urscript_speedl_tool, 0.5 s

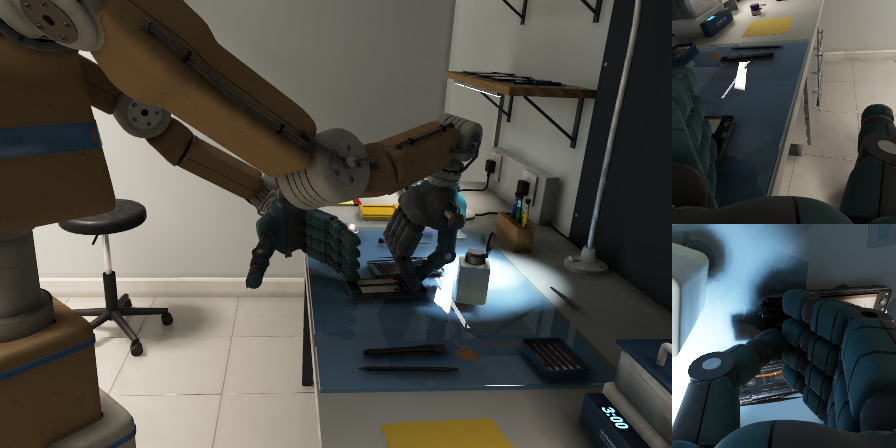R 171 424 984, -18 98 3, -97 -17 -16, 0, tips 0 -11 179, 43 9 183, 14 9 183, -14 9 183, -43 9 183. L -43 412 950, 34 26 -90, -94 14 -31, 156, tips 0 97 180, 43 -94 183, 14 -94 183, -14 -94 183, -43 -94 183. Camera 459, 1 33 95, 100 -4 0

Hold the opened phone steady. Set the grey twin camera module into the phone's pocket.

speedl(in_tool([-0.003, 0.005, 0.004, 0.30, 0.10, 0.01]), a=5) # right
rq_move(255) # right
set_thumb([0.000, 0.000, 0.000]) # right
set_index([0.000, 0.000, 0.000]) # right
set_middle([0.000, 0.000, 0.000]) # right
set_ring([0.000, 0.000, 0.000]) # right
set_little([0.000, 0.000, 0.000]) # right
speedl(in_tool([0.000, 0.000, 0.000, 0.00, 0.00, 0.00]), a=5) # left
rq_move(0) # left
set_thumb([0.000, 0.000, 0.000]) # left
set_index([0.000, 0.000, 0.000]) # left
set_middle([0.000, 0.000, 0.000]) # left
set_ring([0.000, 0.000, 0.000]) # left
set_little([0.000, 0.000, 0.000]) # left
